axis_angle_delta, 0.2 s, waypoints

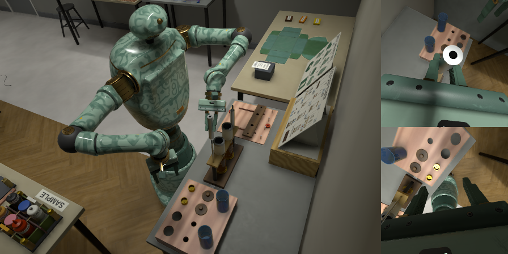R 373 -392 356, -1 0 -100, -55 -83 1, 72. L 426 -136 419, 25 -66 -71, -93 -36 0, 20. Base. Camera 866 -772 1234, -46 53 -72, 82 56 -11

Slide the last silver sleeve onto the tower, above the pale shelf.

right position: 0.0 0.0 0.0
left position: 0.0 0.0 -1.0; rotation: -0.70 -0.11 -0.71 0.2; gripper: 0.0
base: 0.0 0.0 0.0
